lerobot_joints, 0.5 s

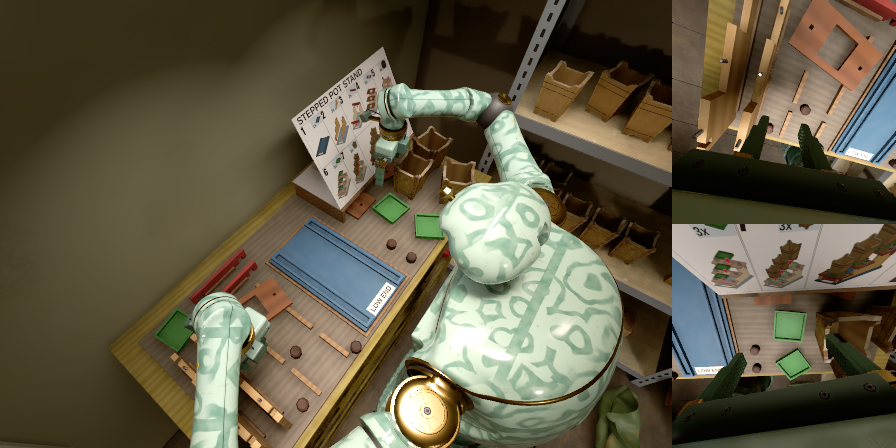R joints 112 54 -79 110 151 -134 -83, 476 -259 1012, -1 0 -100, 18 -98 -1, 110. L joints 105 72 -71 121 153 -134 -73, 419 329 999, 0 -4 -100, 11 -99 4, 41. Torso joints 223. Base. Camera 148 371 1739, 37 -44 -82, -79 -61 -3
{"right_j1.pos": 112.1, "right_j2.pos": 54.0, "right_j3.pos": -78.5, "right_j4.pos": 109.7, "right_j5.pos": 151.4, "right_j6.pos": -133.8, "right_j7.pos": -82.7, "right_grip.pos": 100, "left_j1.pos": 105.1, "left_j2.pos": 72.3, "left_j3.pos": -70.6, "left_j4.pos": 121.2, "left_j5.pos": 152.9, "left_j6.pos": -134.2, "left_j7.pos": -72.6, "left_grip.pos": 38, "t1.pos": 223.1, "forward.pos": 0.0, "left.pos": 0.0, "turn_left.pos": 0.0}

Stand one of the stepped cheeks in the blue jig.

{"right_j1.pos": 112.1, "right_j2.pos": 54.1, "right_j3.pos": -78.5, "right_j4.pos": 109.7, "right_j5.pos": 151.4, "right_j6.pos": -133.8, "right_j7.pos": -82.7, "right_grip.pos": 100, "left_j1.pos": 92.9, "left_j2.pos": 77.5, "left_j3.pos": -66.9, "left_j4.pos": 117.5, "left_j5.pos": 140.0, "left_j6.pos": -128.7, "left_j7.pos": -94.0, "left_grip.pos": 38, "t1.pos": 223.1, "forward.pos": -0.1, "left.pos": -0.1, "turn_left.pos": 0.0}
